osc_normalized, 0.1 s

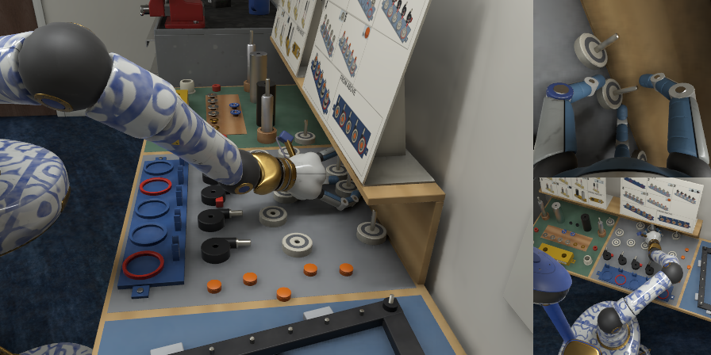R 753 51 33, 87 38 -31, 49 -73 48, 56, tips 0 -36 146, 31 18 146, -32 19 146. Base. Camera 490 -719 479, 12 86 -49, 99 -13 1

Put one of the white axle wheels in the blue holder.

[0.000, 0.000, 0.000, 0.000, 0.000, 0.000, 0.33, 0.000, 0.041, -0.013, -0.038, -0.023, -0.013, 0.044, -0.022, -0.012, 0.000, 0.000, 0.000]
